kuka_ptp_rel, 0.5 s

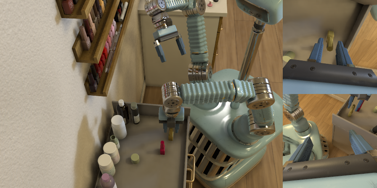R joints -33 -25 -13 97 16 88 114, 284 -171 224, 15 73 -67, 99 -10 12, 94. L joints -39 24 -7 75 -14 92 82, 468 37 76, 0 0 -100, -75 66 0, 34. Torso joints 255. Camera 891 519 1101, -33 -54 -78, -80 59 -7

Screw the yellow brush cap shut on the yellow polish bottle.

L: PTP_REL {A1 -6.48, A2 0.53, A3 -9.72, A4 0.44, A5 3.61, A6 -1.03, A7 51.33}
